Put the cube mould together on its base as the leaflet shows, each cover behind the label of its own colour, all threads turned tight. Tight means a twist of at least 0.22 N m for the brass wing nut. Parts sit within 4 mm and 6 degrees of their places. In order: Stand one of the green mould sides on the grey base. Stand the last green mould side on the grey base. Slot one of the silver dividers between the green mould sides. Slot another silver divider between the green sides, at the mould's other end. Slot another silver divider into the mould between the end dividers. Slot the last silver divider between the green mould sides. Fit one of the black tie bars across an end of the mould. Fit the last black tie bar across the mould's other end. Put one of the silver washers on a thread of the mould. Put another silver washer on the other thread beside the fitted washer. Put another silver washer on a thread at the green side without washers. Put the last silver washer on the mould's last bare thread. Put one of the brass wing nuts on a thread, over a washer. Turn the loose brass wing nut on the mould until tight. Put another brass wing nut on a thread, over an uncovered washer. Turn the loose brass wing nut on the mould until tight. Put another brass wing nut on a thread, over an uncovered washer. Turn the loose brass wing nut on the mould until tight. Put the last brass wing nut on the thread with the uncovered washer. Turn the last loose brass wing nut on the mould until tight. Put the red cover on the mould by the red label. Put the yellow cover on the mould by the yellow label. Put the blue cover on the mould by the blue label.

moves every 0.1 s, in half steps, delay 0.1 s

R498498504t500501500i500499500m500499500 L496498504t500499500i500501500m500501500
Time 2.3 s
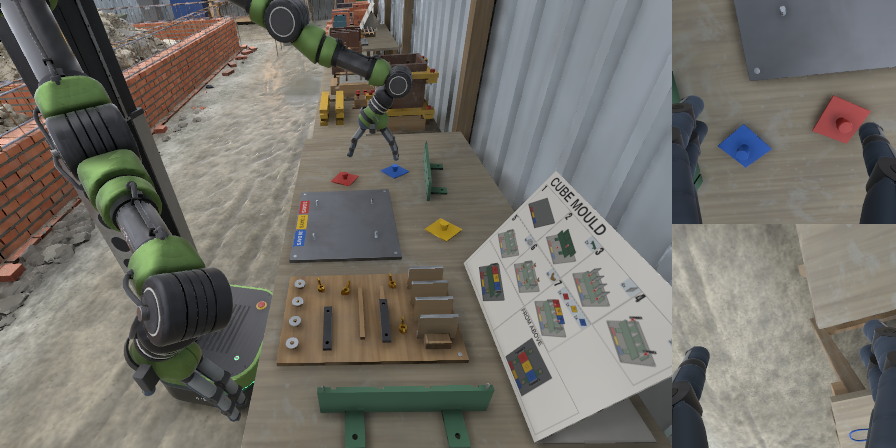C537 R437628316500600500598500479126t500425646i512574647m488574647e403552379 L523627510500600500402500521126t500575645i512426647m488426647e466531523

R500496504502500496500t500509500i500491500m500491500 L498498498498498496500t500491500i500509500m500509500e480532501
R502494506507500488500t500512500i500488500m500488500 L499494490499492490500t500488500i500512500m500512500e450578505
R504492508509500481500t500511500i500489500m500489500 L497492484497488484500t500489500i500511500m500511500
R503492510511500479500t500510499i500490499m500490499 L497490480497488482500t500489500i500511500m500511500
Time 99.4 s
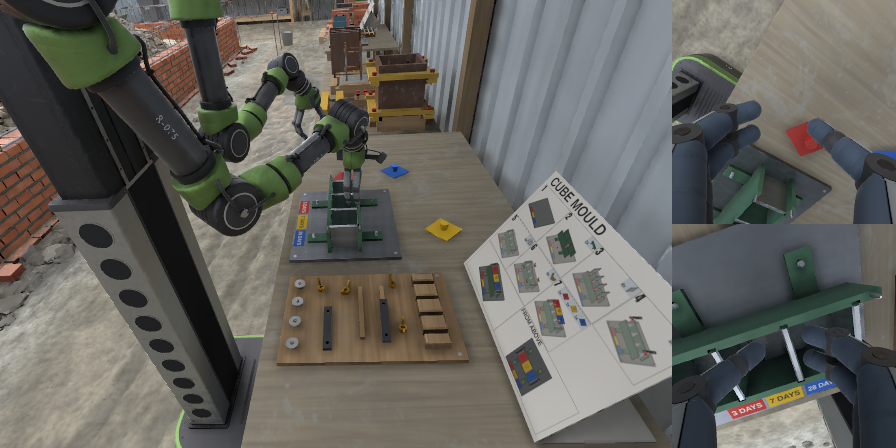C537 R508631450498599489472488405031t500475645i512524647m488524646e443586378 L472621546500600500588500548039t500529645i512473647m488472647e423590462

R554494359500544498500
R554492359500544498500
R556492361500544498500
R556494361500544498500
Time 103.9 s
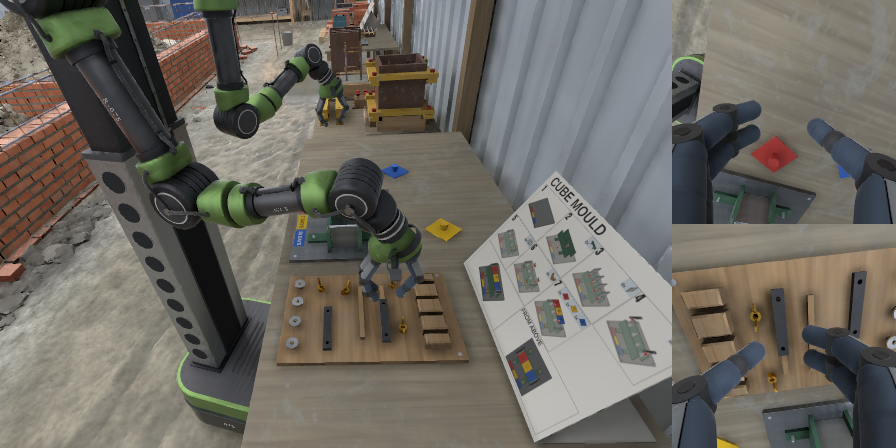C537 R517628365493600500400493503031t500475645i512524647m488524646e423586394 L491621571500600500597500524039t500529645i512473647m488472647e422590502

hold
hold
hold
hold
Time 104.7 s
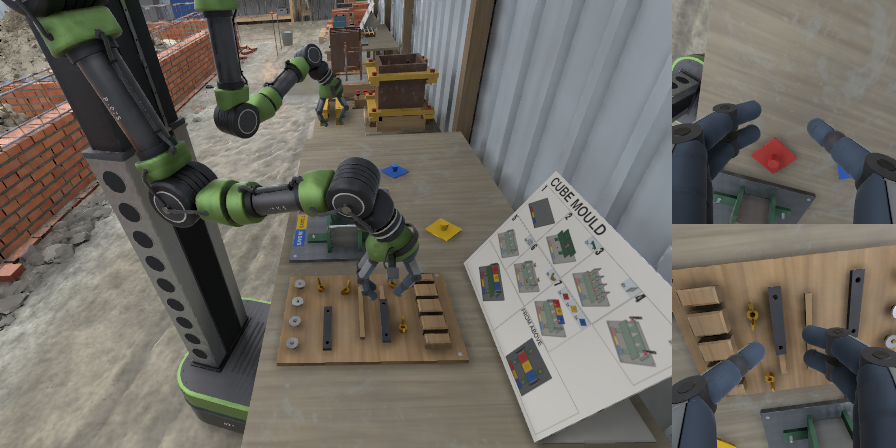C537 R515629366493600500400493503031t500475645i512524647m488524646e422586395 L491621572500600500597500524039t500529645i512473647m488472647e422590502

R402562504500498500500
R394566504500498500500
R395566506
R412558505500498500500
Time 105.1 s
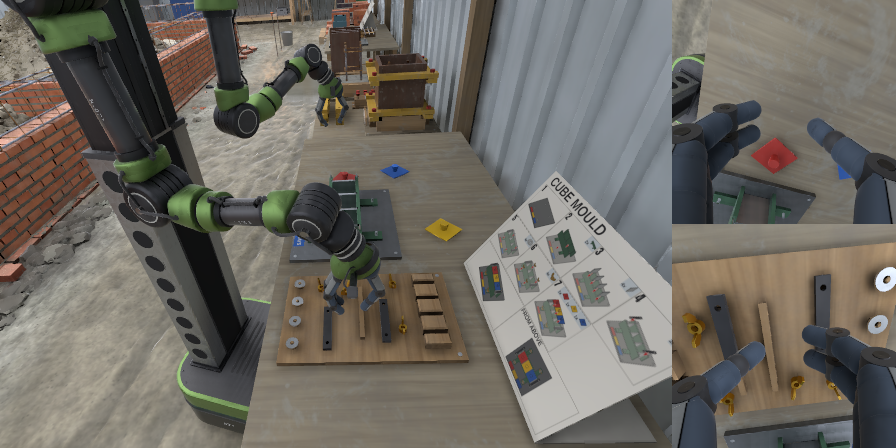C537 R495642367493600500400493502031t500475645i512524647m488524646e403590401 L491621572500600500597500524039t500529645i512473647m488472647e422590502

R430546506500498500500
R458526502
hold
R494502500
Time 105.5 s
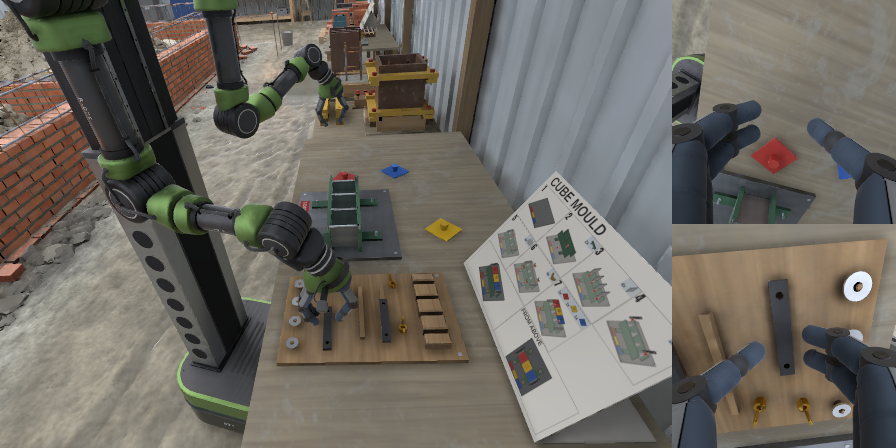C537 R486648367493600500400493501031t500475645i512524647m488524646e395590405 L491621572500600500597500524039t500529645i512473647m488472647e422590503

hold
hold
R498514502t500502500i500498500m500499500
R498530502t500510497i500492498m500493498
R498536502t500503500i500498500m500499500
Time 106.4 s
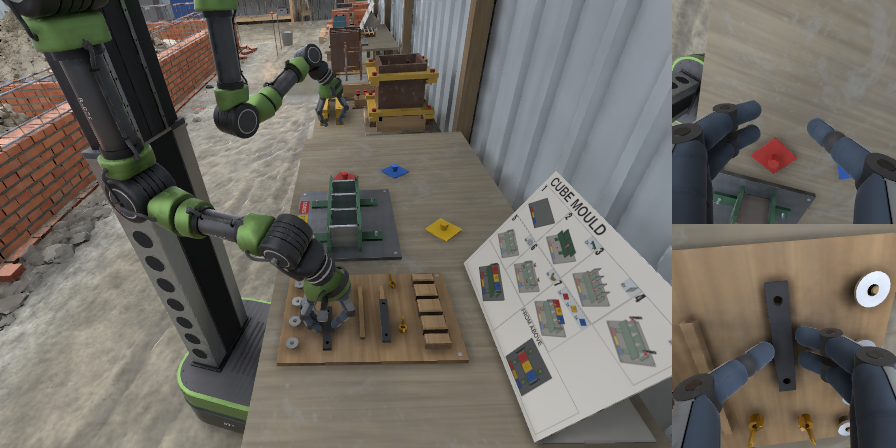C537 R486654367493600500400493501017t500484644i512517645m488518645e395590405 L491621572500600500597500524039t500529645i512473647m488472647e422590503

hold
hold
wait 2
R498496500
hold
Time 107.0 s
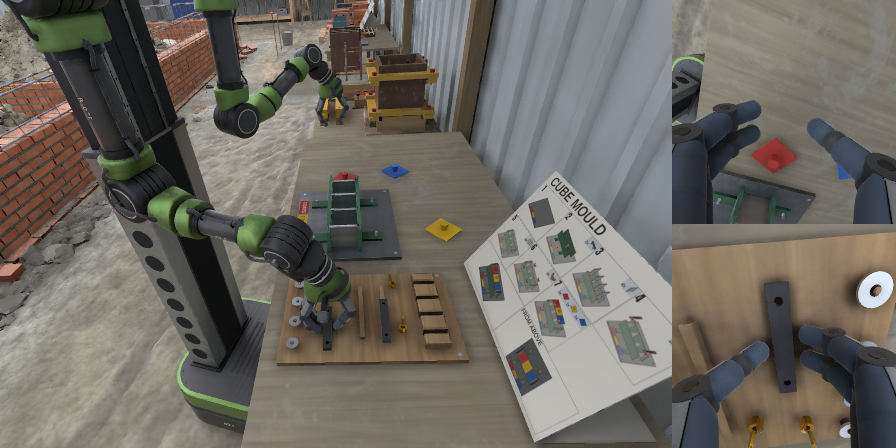C537 R486654367493600500400493501025t500478645i512521647m488521646e395590405 L491621572500600500597500524039t500529645i512473647m488472647e422590503

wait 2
Rt500504500i500496500m500497500
Ri500495500m500496500
Rt500505500i500495500
Rt500505500i500495500m500496500
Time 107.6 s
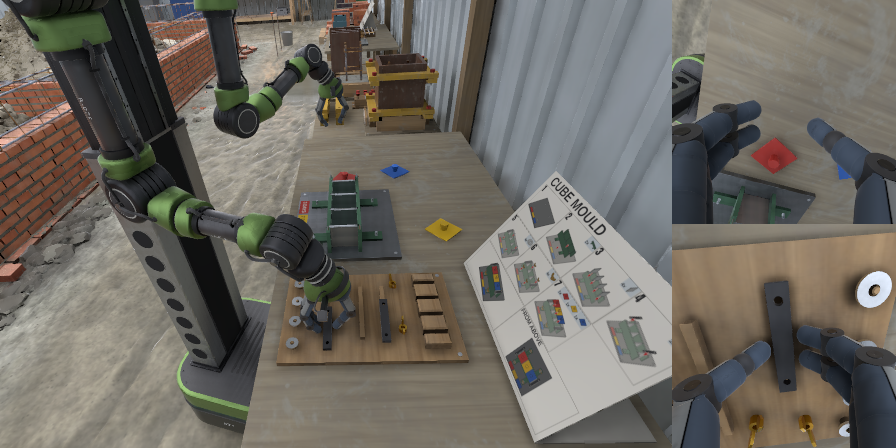C537 R486654367493600500400493501019t500482645i512518647m488518646e395590405 L491621572500600500597500524039t500529645i512473647m488472647e422590503

Rt500504500i500495500m500496500
Rt500505500i500495500m500496500
Rt500499500i500498500m500496500
Ri500500499m500496501
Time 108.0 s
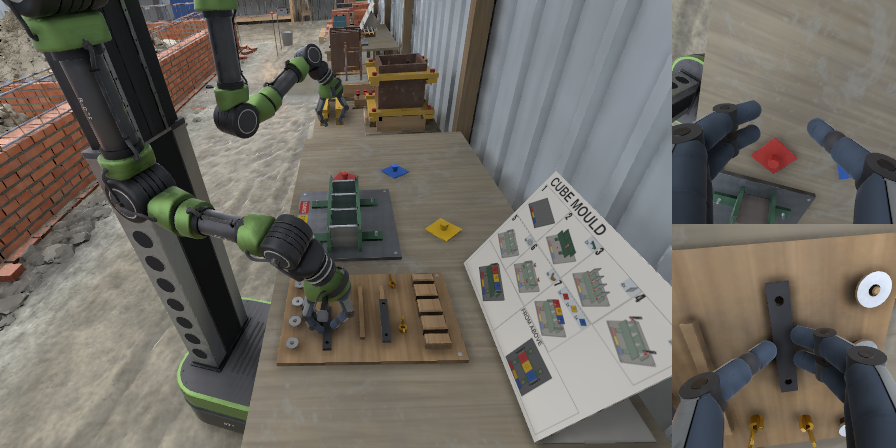C537 R486654367493600500400493501012t500485646i512514647m488515646e395590405 L491621572500600500597500524039t500529645i512473647m488472647e422590503

Rt500501499i500498499m500501500
Rt500508497i500495498m500498498
Ri500495499
Rt500506498m500497499
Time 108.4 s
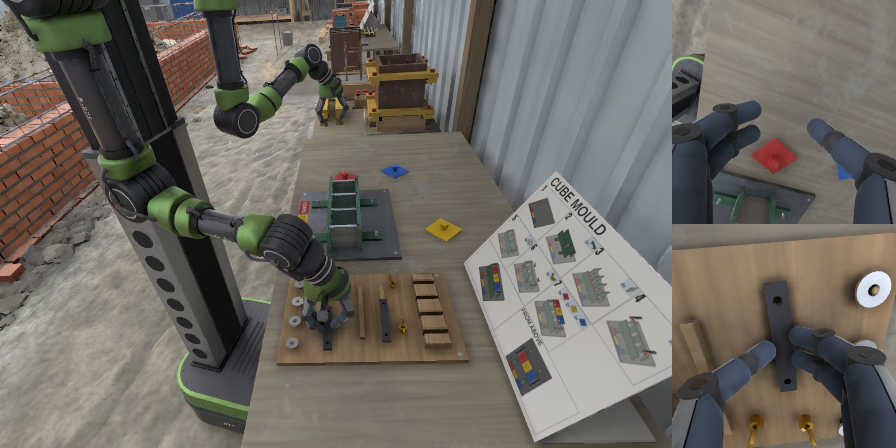C537 R486654367493600500400493501009t500487645i512512646m488513646e395590405 L491621572500600500597500524039t500529645i512473647m488472647e422590503

Rt500504499i500496499
R496500500m500498500
Rt500503499i500496498m500497499
R498498500t500504499
Ri500495498m500496498
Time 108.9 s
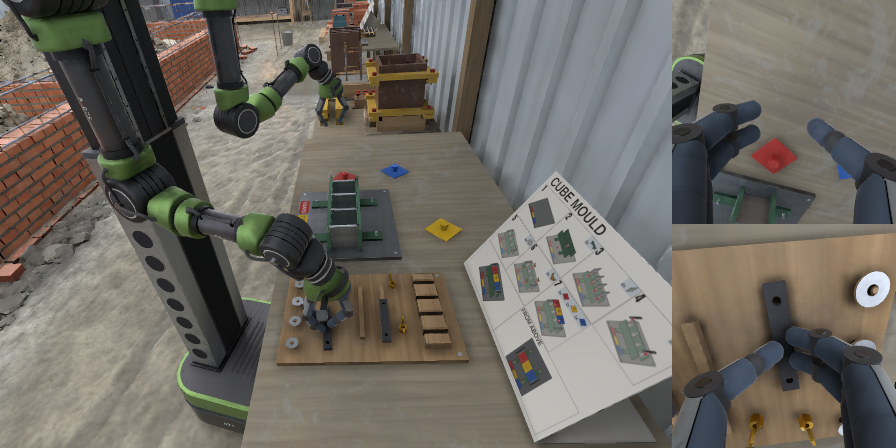C537 R486654367493600500400493501003t500491643i512510646m488512646e395590405 L491621572500600500597500524039t500529645i512473647m488472647e422590503

Rt500505498i500494498m500495498
R498496500t500506497
R498488500t500507497i500493497m500494498
R498474500t500508497i500492497
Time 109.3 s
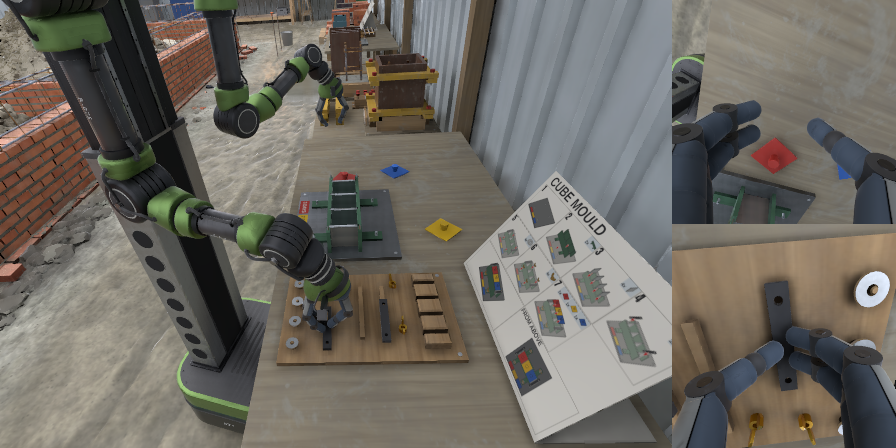C537 R486653367493600500400493501003t500491644i512510646m488511645e395590405 L491621572500600500597500524039t500529645i512473647m488472647e422590503

R498454500t500508496i500491496m500493497
R498442502t500509496
R498454502t500510495i500490496m500492497
Rt500511495
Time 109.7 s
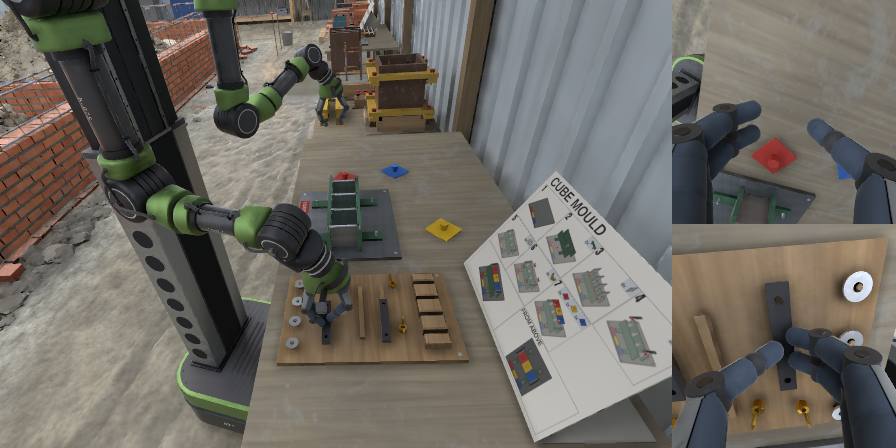C537 R486647367493600500400493501002t500491644i512510646m488511645e395590405 L491621572500600500597500524039t500529645i512473647m488472647e422590503

Rt500512494i500489495m500491496
hold
R498498500t500513493i500487494m500490495
R498494502500498500500
R497474510500496500500t500515492i500486494m500488495
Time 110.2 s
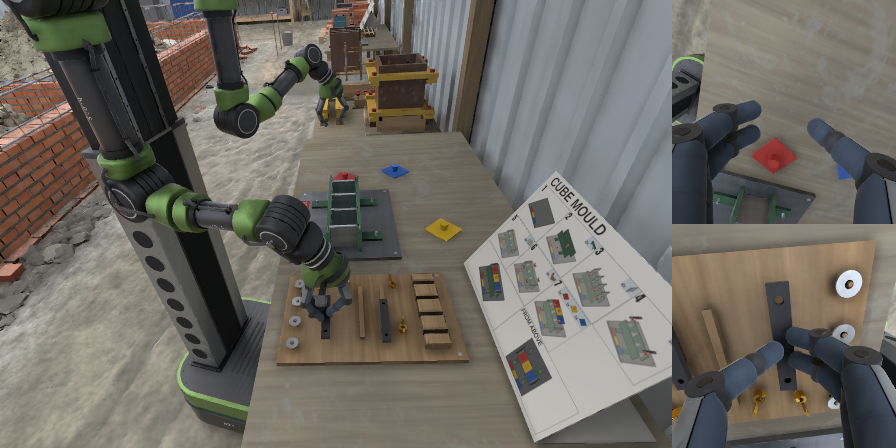C537 R486644367493600500400493501002t500491644i512510646m488511645e395590405 L491621572500600500597500524039t500529645i512473647m488472647e422590503

R501454524500492500500
R503442552500482500500t500516491i500485493m500487494
R505442580500472500500
R508450607500462500500t500517490i500484492m500486493
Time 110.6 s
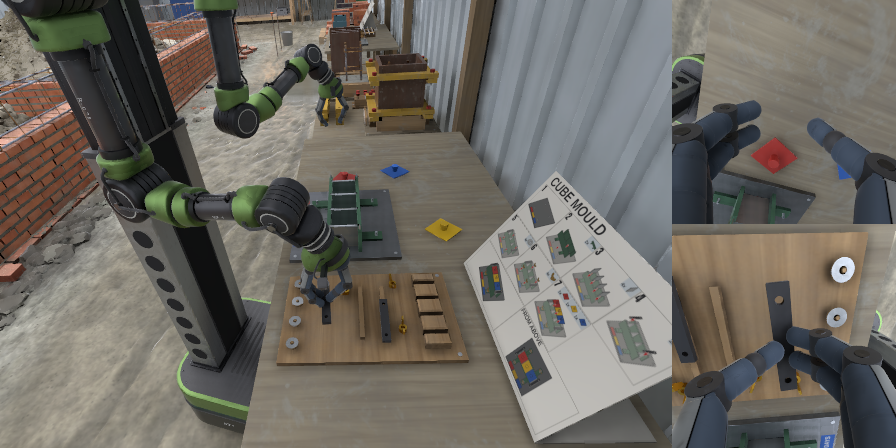C537 R487635375493600499401493491002t500491643i512511646m488511646e393590405 L491621572500600500597500524039t500529645i512473647m488472647e422590503

R511460625500458500500
R512470635502454500500t500519490i500482492m500484493
R512476637502454500500
R510484637502454500500t500520489i500481491m500483492
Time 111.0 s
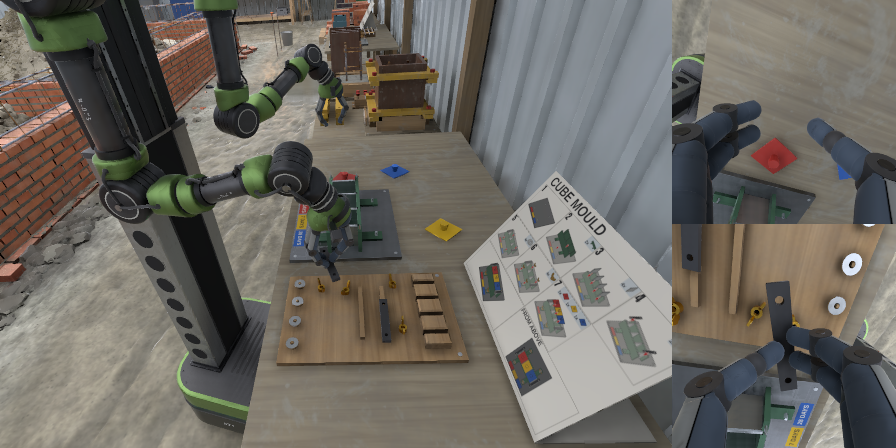C537 R489629398493600497407493464002t500492643i512511647m488511646e393590404 L491621572500600500597500524039t500529645i512473647m488472647e422590503

R512488637502454498500
R512492639502452498500
R512494639502452500500
R512496639502452500500
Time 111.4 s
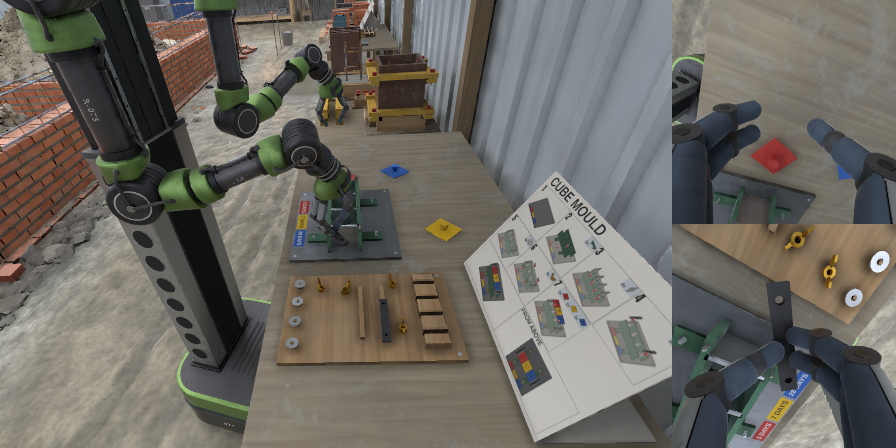C537 R491628420495600495419493442002t500492643i512511647m488511646e395590403 L491621572500600500597500524039t500529645i512473647m488472647e422590503

R512498637502454500500
R512498637502454500500
R512498637502454500500
R512498639504452500500
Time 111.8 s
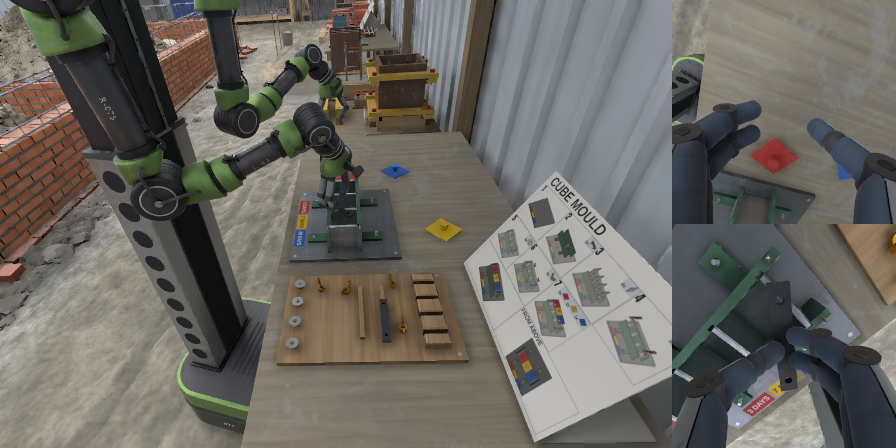C537 R493628445496600494439493421002t500492643i512511647m488511646e404590405 L491621572500600500597500524039t500529645i512473647m488472647e422590503

R512498637504452498500
R512498637502452498500
R512498637502454500500
R512498637502454500500
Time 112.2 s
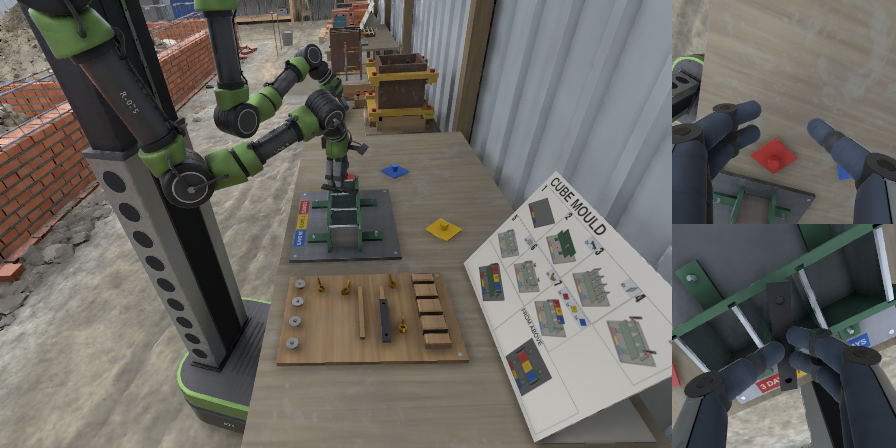C537 R496628469499600493465493407002t500492643i512511647m488511646e415588413 L491621572500600500597500524039t500529645i512473647m488472647e422590502

R510498633502454500500
R509498617502460500500
R507502593502468500500
R505512558502480500500
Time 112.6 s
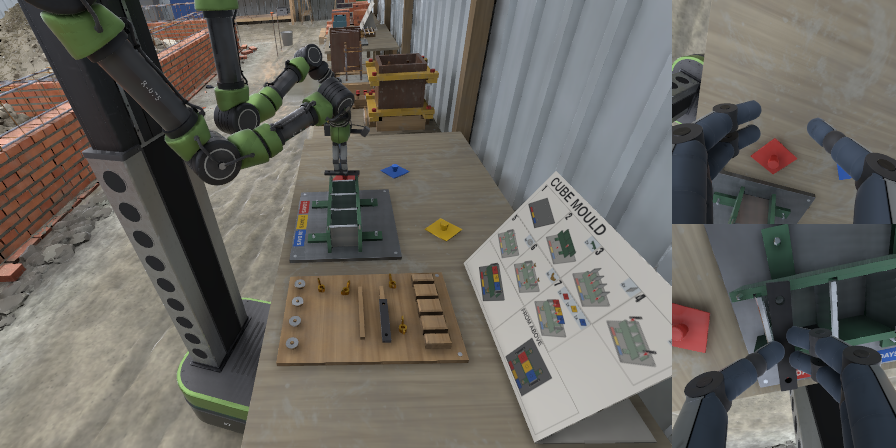C537 R498628494500600493493493400002t500492643i512511647m488511646e429581428 L491621572500600500597500524039t500529645i512473647m488472647e422590502

R500520530502488498500
R499518510
hold
hold
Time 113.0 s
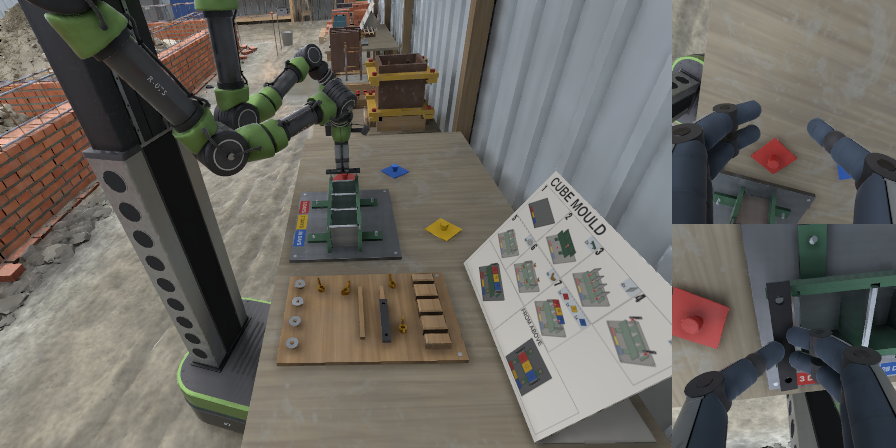C537 R498631498501600494498494400002t500492643i512511647m488511646e431580430 L491621572500600500597500524039t500529645i512473647m488472647e422590502

hold
R498500500
R498504502502500498500
R498512502
R498518500
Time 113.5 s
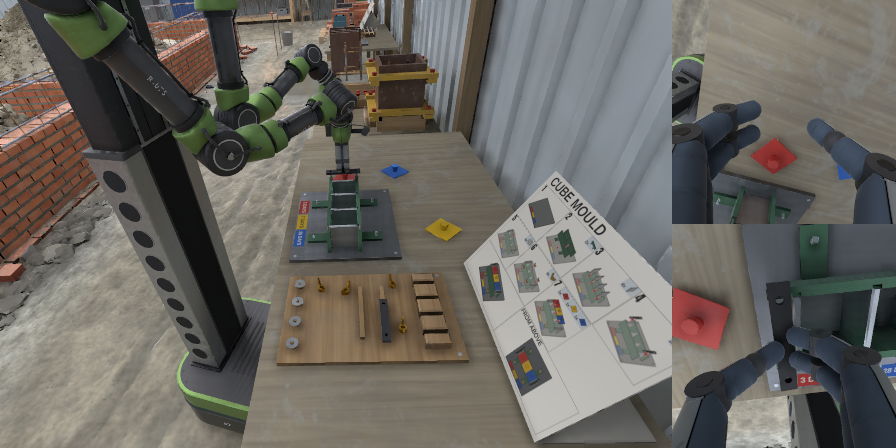C537 R499632499501600495498495400002t500492643i512511647m488511646e430580430 L491621572500600500597500524039t500529645i512473647m488472647e422590502

R496520498
R496518498
R496512498
hold
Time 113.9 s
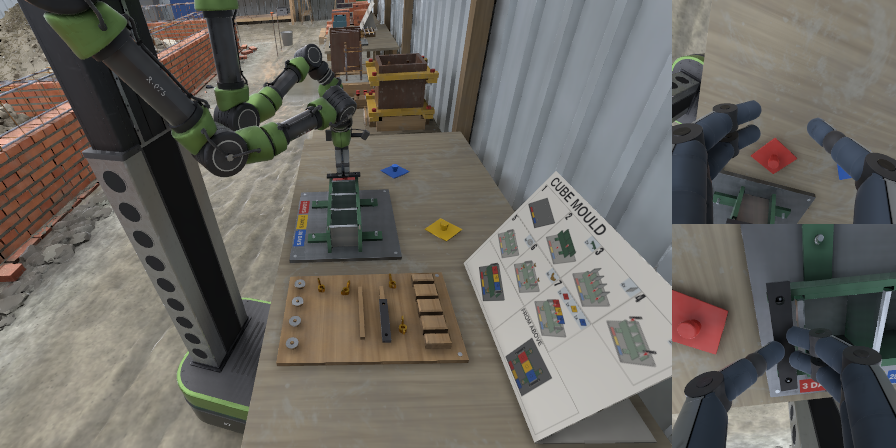C537 R499635499502600495498495400002t500492643i512511647m488511646e430580430 L491621572500600500597500524039t500529645i512473647m488472647e422590502

hold
hold
Rt500516491i500484492m500486493
Rt500504497i500495496m500496497
R498498500t500489501i500508499m500508500
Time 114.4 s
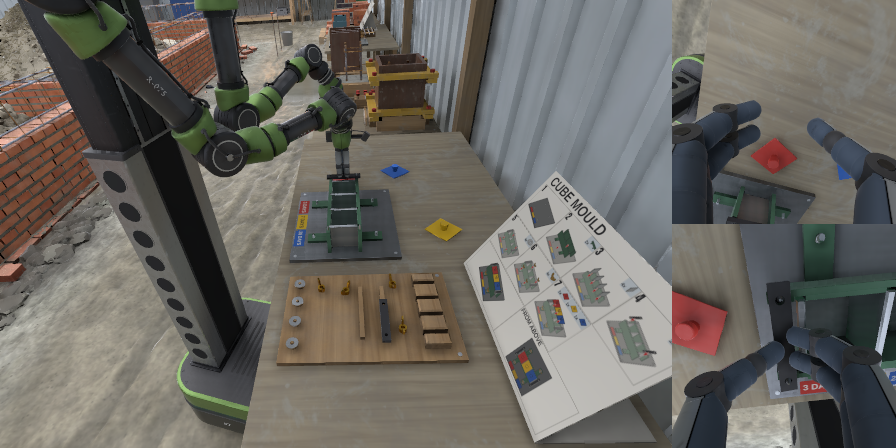C537 R499636499501600495498495400002t500492643i512511647m488511646e430580430 L491621572500600500597500524039t500529645i512473647m488472647e422590502

R498494500t500484502i500513500m500513501
R498480496500502500500t500482503i500515501m500514502
R499470488500504500500t500490502i500509501m500509501
R502472468500512500500
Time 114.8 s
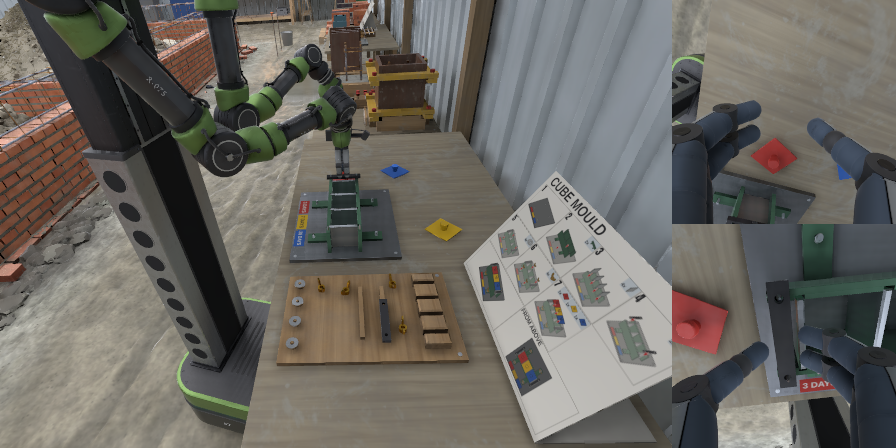C537 R499633498501600495497495400031t500475645i512523646m488523646e430581429 L491621572500600500597500524039t500529645i512473647m488472647e422590502

R507482442500520500500m500501500
R512492405500534500500
R515496377500544500500
R516496357498552500500
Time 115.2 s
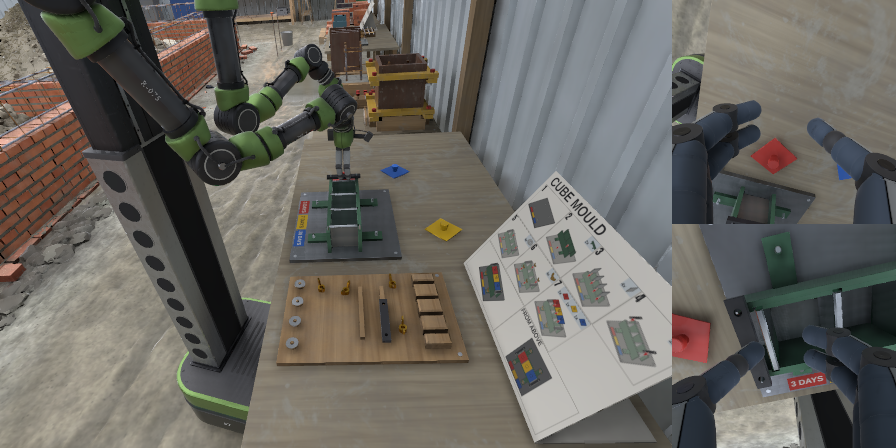C537 R501631487500600495483495402033t500474645i512524646m488524646e428583425 L491621572500600500597500524039t500529645i512473647m488472647e422590502

R519496349498554500500
R519496349498554500500
R519496349498554500500
R519496349498554500500
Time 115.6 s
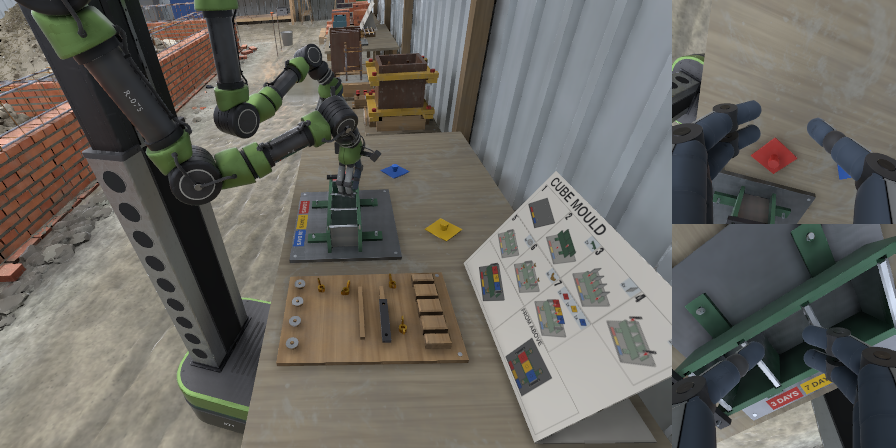C537 R504631460498600495451495413033t500474645i512524646m488524646e420587414 L491621572500600500597500524039t500529645i512473647m488472647e422590502

R519496349498554500500
R519498347498554502500
R519498347498556502500
R519500347498556500500
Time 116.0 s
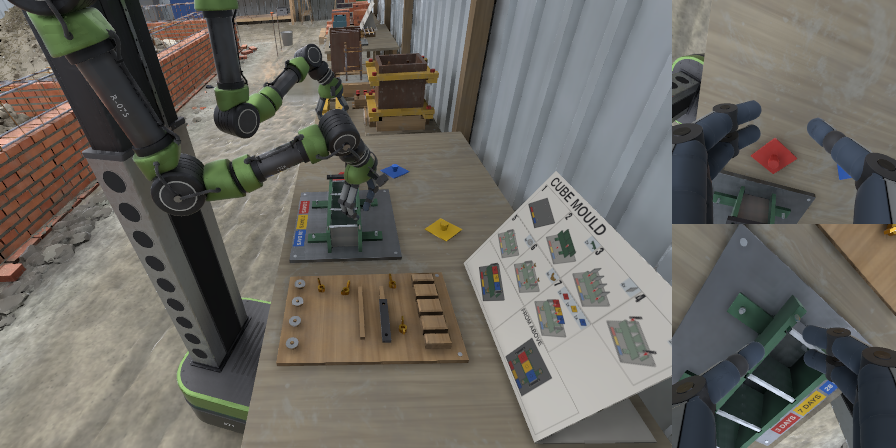C537 R509630430495600496422494437033t500474645i512524646m488524646e414589406 L491621572500600500597500524039t500529645i512473647m488472647e422590503

R519504349498556500500
R521508349498554500500
R521512349498554500500
R521520349500554500500
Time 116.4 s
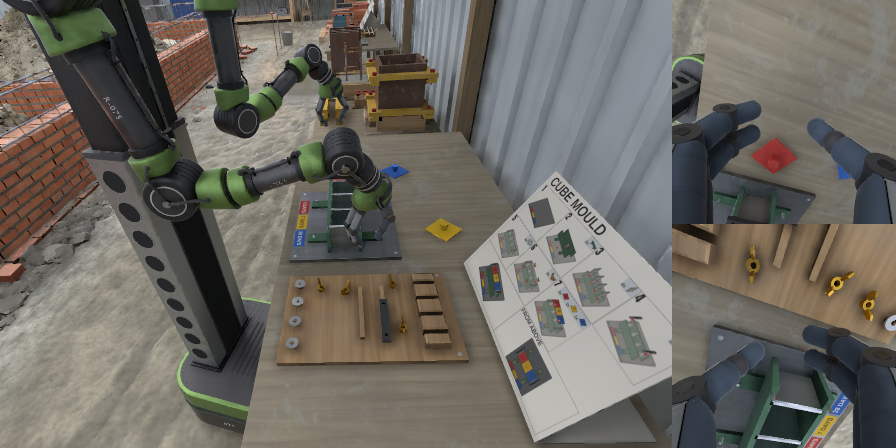C537 R513632403494600498406493467033t500474645i512524646m488524646e415589402 L491621572500600500597500524039t500529645i512473647m488472647e422590503

R521528355498552500500
R516538373498546500500
R512546395498538500500
R508552426498526500500
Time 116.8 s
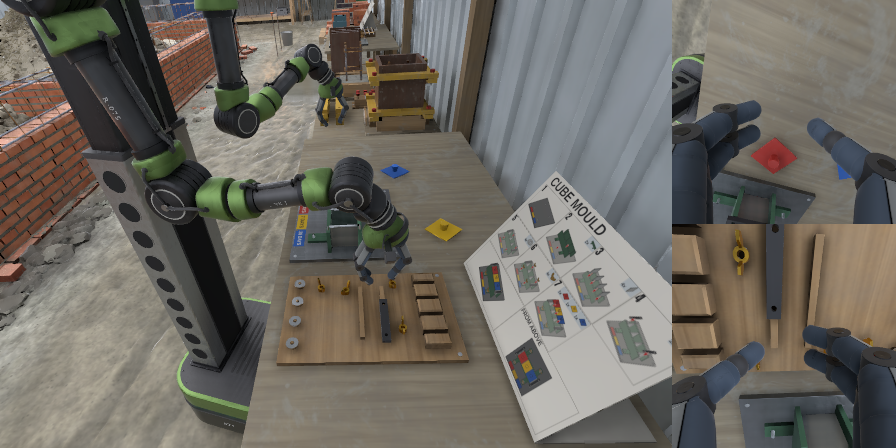C537 R516637381493600500400493494033t500474645i512524646m488524646e418588399 L491621572500600500597500524039t500529645i512473647m488472647e422590502

R505552454498516500500
R503536480
R500518492
hold
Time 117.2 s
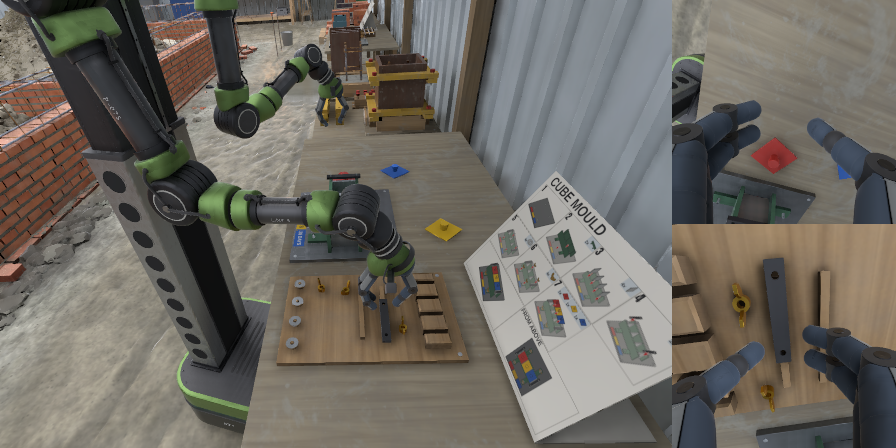C537 R517645373493600500400493503033t500474645i512524646m488524646e420587397 L491621572500600500597500524039t500529645i512473647m488472647e422590502

hold
hold
R498514500t500503500i500499500m500498500
R498528500t500512496i500491498m500491498
R496534500500502500500t500503499i500498500m500498500
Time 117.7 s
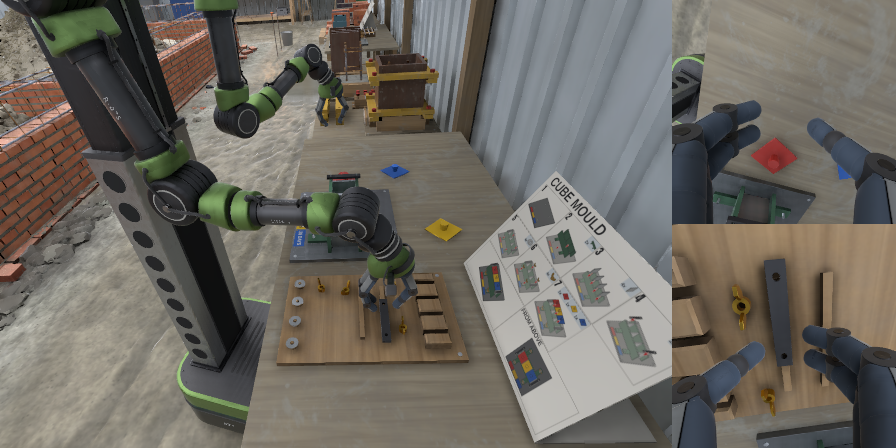C537 R517647373493600500400493503031t500476645i512524646m488524646e420587397 L491621572500600500597500524039t500529645i512473647m488472647e422590502

R498528500t500512495i500490497m500490497
R498518500t500496502i500502501m500502501
Ri500502501m500502501
hold
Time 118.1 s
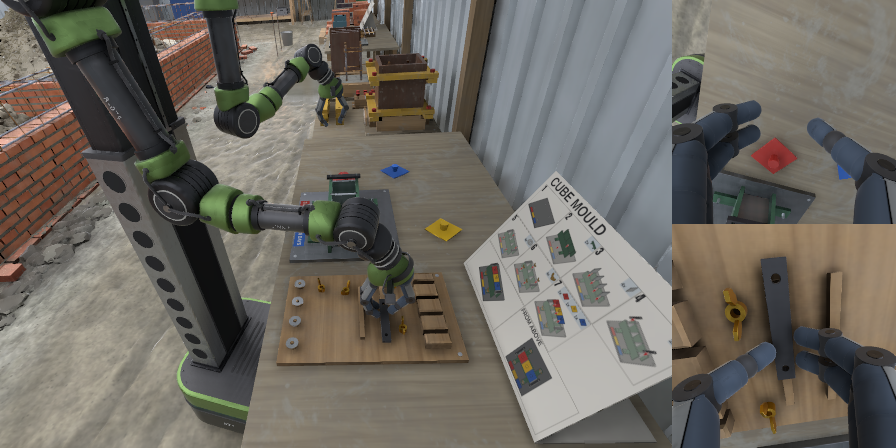C537 R517651373493600500400493504018t500483643i512518645m488518645e421587397 L491621572500600500597500524039t500529645i512473647m488472647e422590502

hold
Rt500503500i500497500m500496500
Rt500504500i500496500
Rt500505500i500496500m500495500
Rt500504500i500496500m500495500
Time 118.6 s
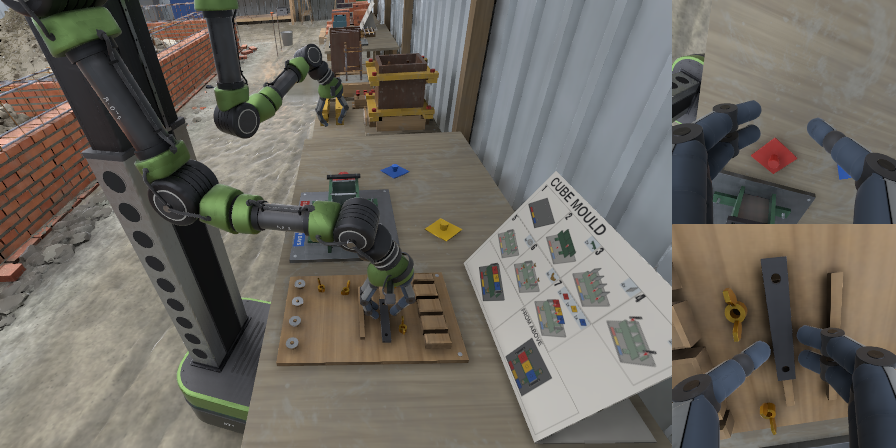C537 R517652373493600500400493504021t500480645i512519646m488518646e421587397 L491621572500600500597500524039t500529645i512473647m488472647e422590502

Rt500504500i500496500m500496500
Rt500504500i500496500m500495500
Rt500504500i500496500m500495500
Rt500499500i500496500m500501500
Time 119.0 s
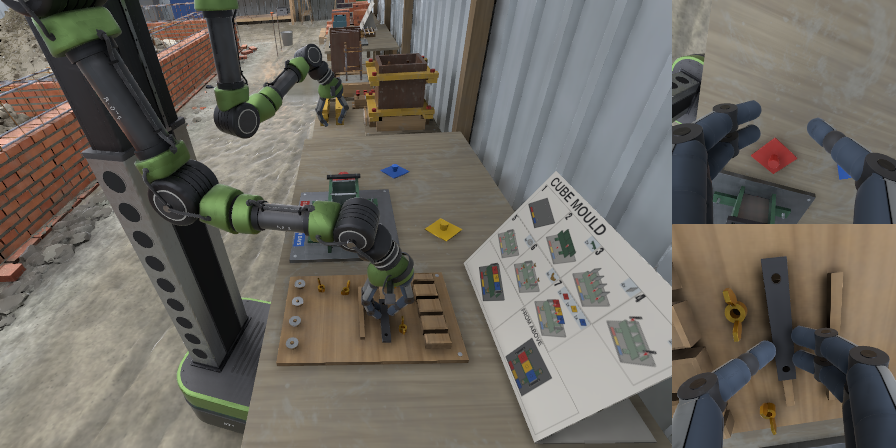C537 R517652373493600500400493504012t500485646i512514646m488514647e421587397 L491621572500600500597500524039t500529645i512473647m488472647e422590502

Ri500498500m500501500
Rt500507498i500497499m500495498
Rt500508497
Rt500507498
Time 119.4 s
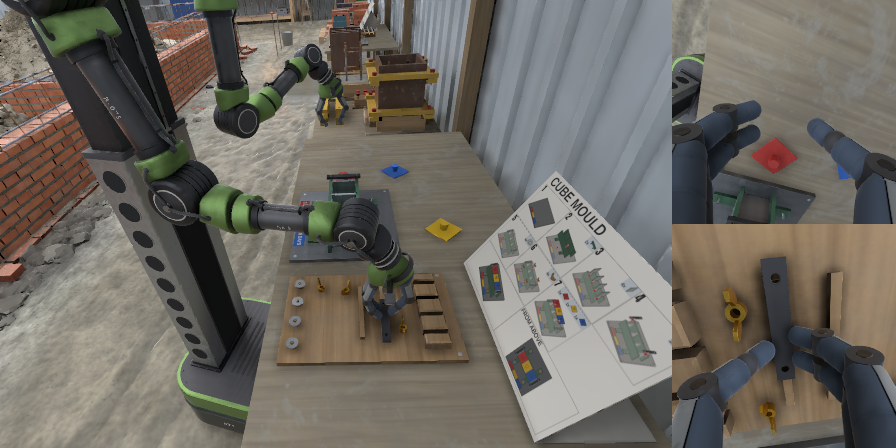C537 R517651373493600500400493504010t500485645i512512647m488513646e421587397 L491621572500600500597500524039t500529645i512473647m488472647e422590502

R496498500i500497499
Rt500503499i500497499m500497499
Rt500503499i500497499m500496499
R498498500t500503499i500497499
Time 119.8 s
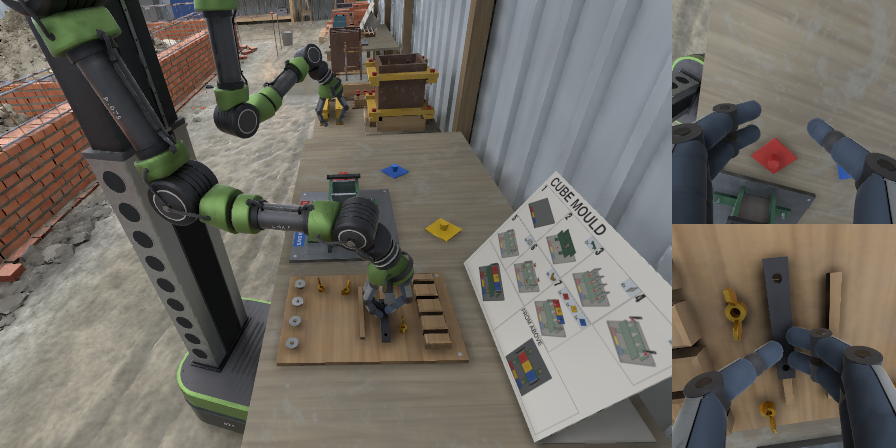C537 R517651373493600500400493504003t500490644i512510646m488510646e420587397 L491621572500600500597500524039t500529645i512473647m488472647e422590502

Rt500504498i500496498m500495498
Rt500505498
R498496500t500506498i500495498m500494498
R498486500t500507497m500493497
R498474500i500494498
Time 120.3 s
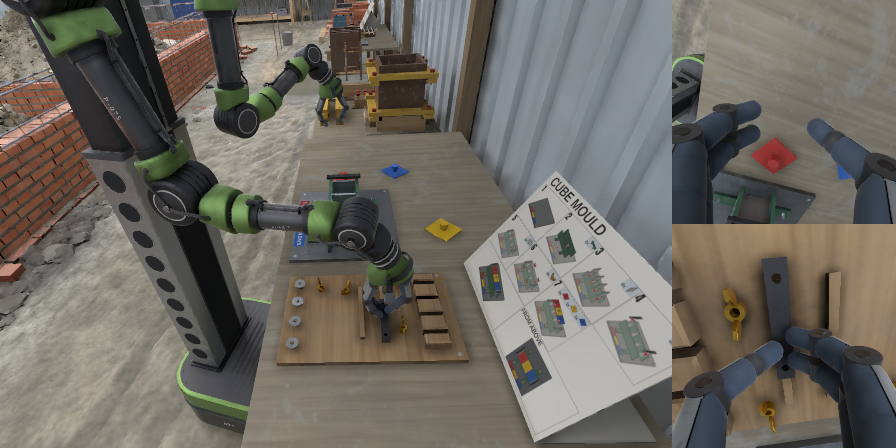C537 R517651373493600500400493504002t500490644i512510646m488510646e420587397 L491621572500600500597500524039t500529645i512473647m488472647e422590502

R500454500t500508496i500493497m500492497
R498442500t500509496
R498452500t500510495i500492496m500491496
Rt500511495i500491496m500490496
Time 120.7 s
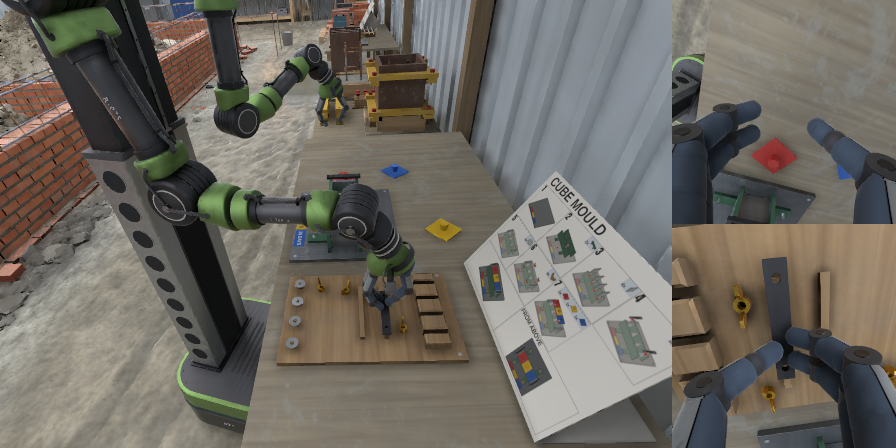C537 R517643373493600500400493504002t500490644i512510646m488510646e420587397 L491621572500600500597500524039t500529645i512473647m488472647e422590502

Rm500489495
Rt500512494i500490496
hold
R498496504500496500500t500514493i500489495m500488494
R486490529500476498500
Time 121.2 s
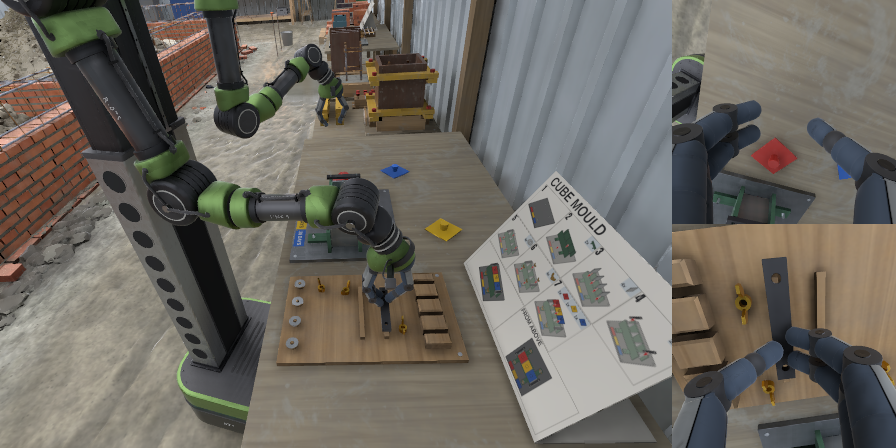C537 R517642373493600500400493504002t500491644i512510646m488510646e420587397 L491621572500600500597500524039t500529645i512473647m488472647e422590502

R474484561500452498500t500515492i500488494m500486494
R461476592500428500500
R451472611498414500500t500517491i500486493m500485493
R449468621498406500500
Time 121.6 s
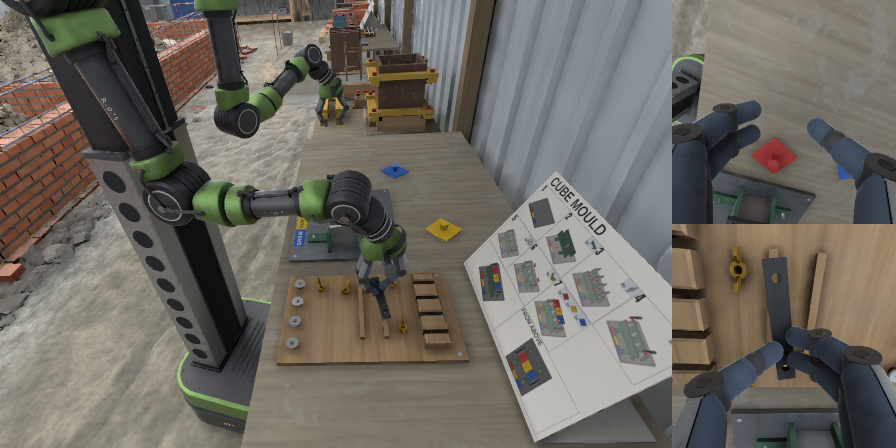C537 R513639384494600497404493473002t500491644i512510646m488510646e414589400 L491621572500600500597500524039t500529645i512473647m488472647e422590502

R447468625500402500500t500518490i500485493m500484492
R449468625500402500500
R449470625502402500500t500520489i500484492m500483491
R447470623500402500500
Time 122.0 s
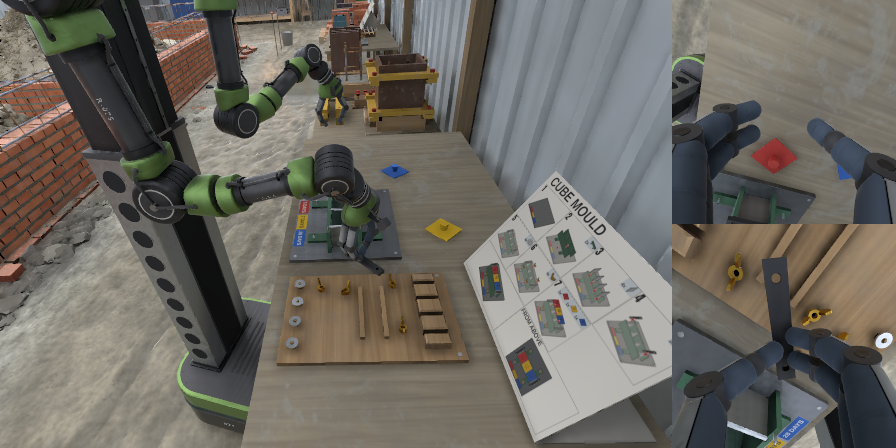C537 R504634404497600493430493429002t500491644i512510646m488510646e409589402 L491621572500600500597500524039t500529645i512473647m488472647e422590502

R449470619500406500500
R456474600500420500500
R465484578502438502500
R477502547502460502500
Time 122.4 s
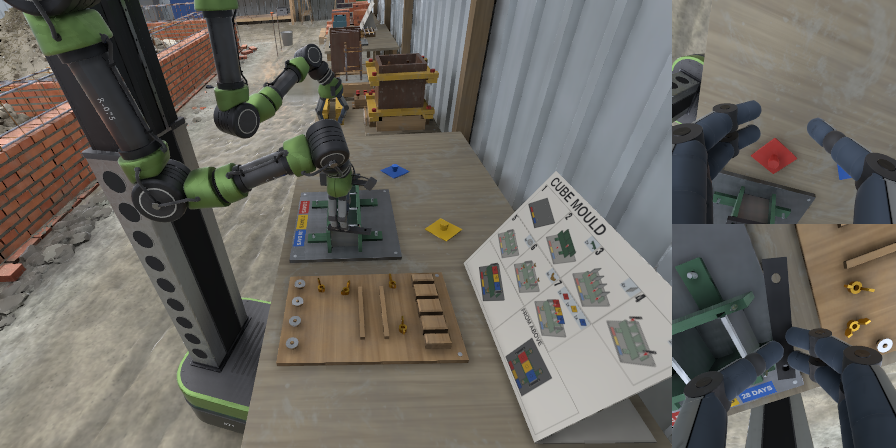C537 R496629425502600491480492402002t500491644i512510646m488510646e407590404 L491621572500600500597500524039t500529645i512473647m488472647e422590502

R486516525502480502500
R494516508502492500500
R496508502
hold
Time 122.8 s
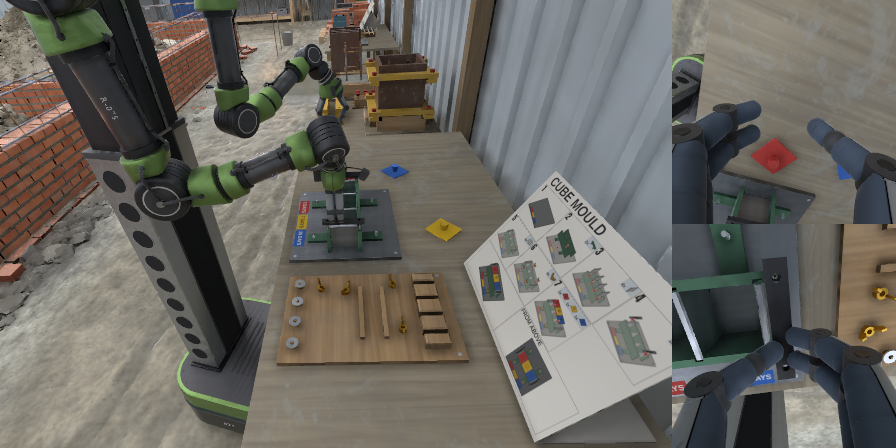C537 R493631431502600492498492400002t500491644i512510646m488510646e408590405 L491621572500600500597500524039t500529645i512473647m488472647e422590503

hold
R498510500
R498520500500502502500
R498528500
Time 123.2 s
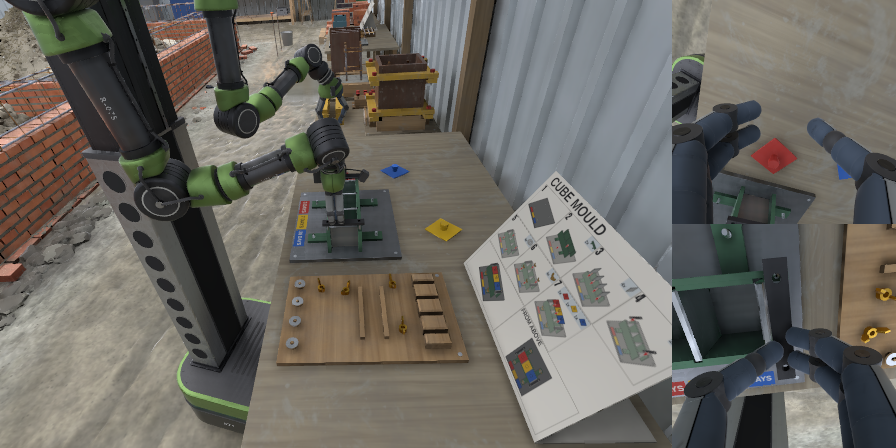C537 R493632431502600493498493400002t500491644i512510646m488510646e407590405 L491621572500600500597500524039t500529645i512473647m488472647e422590502

R498526500
R496518500
hold
R496502498
